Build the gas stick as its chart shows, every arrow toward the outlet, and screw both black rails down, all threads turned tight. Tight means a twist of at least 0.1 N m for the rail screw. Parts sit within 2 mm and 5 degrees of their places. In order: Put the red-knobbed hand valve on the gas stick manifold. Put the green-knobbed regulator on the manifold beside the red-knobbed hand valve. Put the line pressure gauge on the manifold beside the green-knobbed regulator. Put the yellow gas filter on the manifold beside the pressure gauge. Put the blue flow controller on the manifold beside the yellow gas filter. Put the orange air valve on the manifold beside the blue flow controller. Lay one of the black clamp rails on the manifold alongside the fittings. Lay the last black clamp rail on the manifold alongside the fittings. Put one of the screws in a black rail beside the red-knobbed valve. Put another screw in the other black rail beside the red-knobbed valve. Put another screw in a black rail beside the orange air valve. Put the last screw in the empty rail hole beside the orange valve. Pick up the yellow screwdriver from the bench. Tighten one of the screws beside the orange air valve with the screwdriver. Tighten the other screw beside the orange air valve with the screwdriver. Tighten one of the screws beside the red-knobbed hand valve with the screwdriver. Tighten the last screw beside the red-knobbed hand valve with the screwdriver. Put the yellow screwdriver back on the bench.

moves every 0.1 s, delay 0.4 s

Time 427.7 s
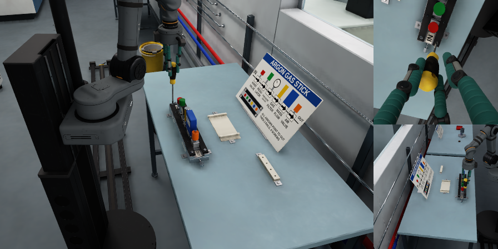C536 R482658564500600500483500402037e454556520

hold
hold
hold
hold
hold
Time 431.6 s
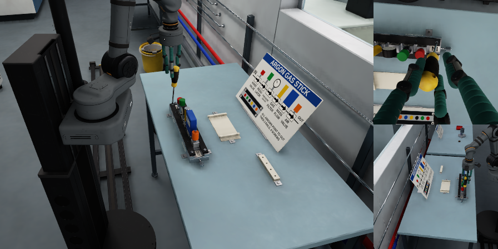C536 R483659563500600500413500549037e448556524

R501504499500527500500
R500504499500530500500
R500503499500531500500
R500503499500531500500
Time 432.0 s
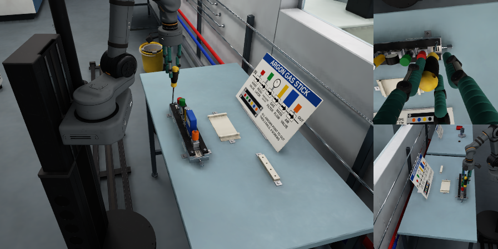C536 R482659562500600500424500565037e448556525

R500502500500531500500
R500502500500532500500
R500502500500530500500
R501500500500491500500
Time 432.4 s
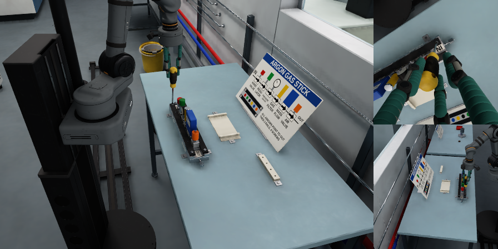C536 R482660562500600500460500591037e446556525

hold
hold
hold
hold
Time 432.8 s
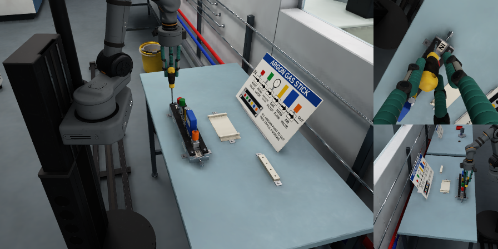C536 R482660562500600500495500600037e445556527

hold
hold
hold
hold
